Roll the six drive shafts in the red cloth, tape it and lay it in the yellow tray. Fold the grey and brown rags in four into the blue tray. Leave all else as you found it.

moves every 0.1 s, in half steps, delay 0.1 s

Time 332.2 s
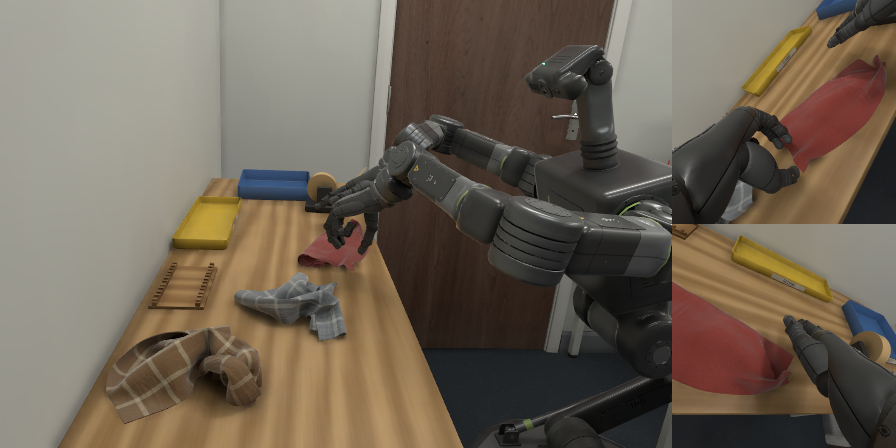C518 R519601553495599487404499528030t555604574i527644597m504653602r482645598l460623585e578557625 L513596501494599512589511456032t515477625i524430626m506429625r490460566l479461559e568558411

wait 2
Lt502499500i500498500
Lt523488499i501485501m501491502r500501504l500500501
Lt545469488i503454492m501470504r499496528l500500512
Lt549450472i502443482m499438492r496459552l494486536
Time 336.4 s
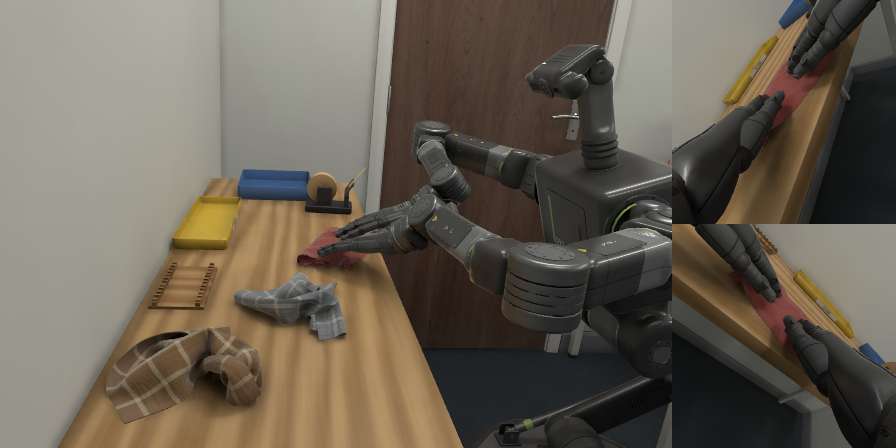C518 R533616538478597505403478490030t555604574i527644597m504655601r482645598l460623585e569561617 L521616500479597509575522437030t556396574i526357596m504345601r483355597l460377585e571570404

R491500502m501497503 L491498502
R489500504m500497503 L489500504
R487500504 L489500504e495492507
R489500504m500497503 L489500504
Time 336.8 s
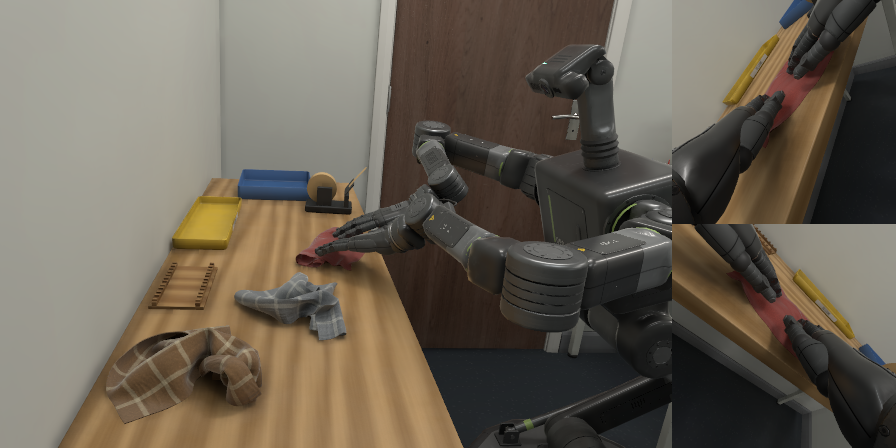C518 R531616539478597505403478490030t555604574i527644597m505654601r482645598l460623585e569561617 L519615501479597509575522437029t556396574i526357596m504346602r483355597l460377585e571570405

R489500504m500497504 L489498504
R489500504 L489498504m501503502
R487500504 L487500504
R487500504 L487500504m501503503
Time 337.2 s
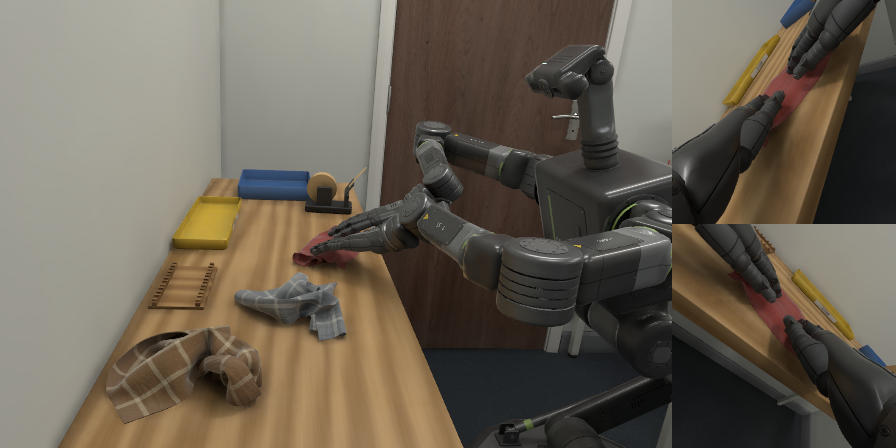C518 R528616540477597505403478490030t555604574i527644597m504654601r482645598l460623585e570561618 L516615502479597509575522437029t556396574i526357596m504346601r483355597l460377585e570569407

R489500504m501496504e502492500 L489500504
R489500504e502492500 L489498504
R489500502 L489498504
R489500504 L489498504
